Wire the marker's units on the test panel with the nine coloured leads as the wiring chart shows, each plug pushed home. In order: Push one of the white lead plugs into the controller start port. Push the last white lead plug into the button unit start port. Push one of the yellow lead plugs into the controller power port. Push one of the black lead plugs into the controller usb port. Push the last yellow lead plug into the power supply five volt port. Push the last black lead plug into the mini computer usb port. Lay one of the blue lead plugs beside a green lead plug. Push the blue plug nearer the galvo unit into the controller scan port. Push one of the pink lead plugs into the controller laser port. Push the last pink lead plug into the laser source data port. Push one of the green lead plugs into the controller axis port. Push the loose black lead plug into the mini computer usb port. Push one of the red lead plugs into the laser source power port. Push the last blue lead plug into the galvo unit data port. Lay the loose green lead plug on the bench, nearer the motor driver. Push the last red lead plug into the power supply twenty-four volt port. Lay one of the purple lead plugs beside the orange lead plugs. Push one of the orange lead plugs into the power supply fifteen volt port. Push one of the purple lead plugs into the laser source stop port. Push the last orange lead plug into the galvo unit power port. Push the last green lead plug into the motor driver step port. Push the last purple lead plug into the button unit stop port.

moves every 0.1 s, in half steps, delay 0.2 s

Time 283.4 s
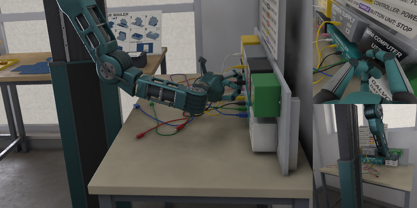C519 R559599568583507555554509416021t500529605i511506649m487507650e464574546

R514500498
R500500500
hold
hold
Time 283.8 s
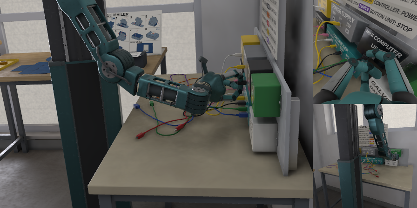C519 R560599568583507555554509416021t500529605i511506649m487507650e465573546

hold
hold
hold
R513500499
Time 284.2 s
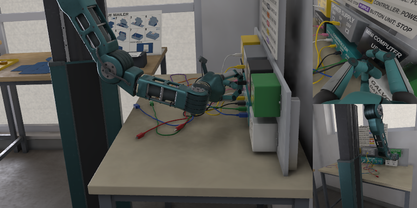C519 R560599568583507555554509416021t500529605i511506649m487507650e464574546

R523500497
R528500495
R531502491
R530502494t500500501
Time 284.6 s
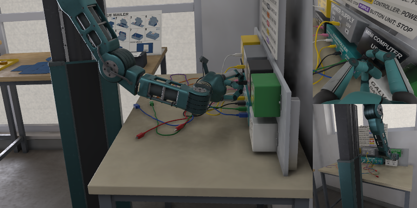C519 R561599568583507555555509417021t500529605i511506649m487507650e467572545

R525500493
R520500496t500500502
R516500496
R514500496
